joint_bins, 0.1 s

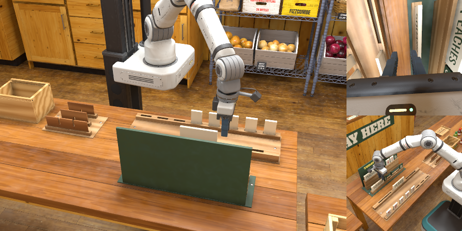R joints 47 46 75 0 59 -53, 505 -475 165, 0 0 -100, 12 -99 0, 26. Torso joints 546. Base. Camera 735 -1455 885, -32 77 -55, 93 38 -2

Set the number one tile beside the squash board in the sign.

124 121 142 128 121 132 61 128 128 128 128
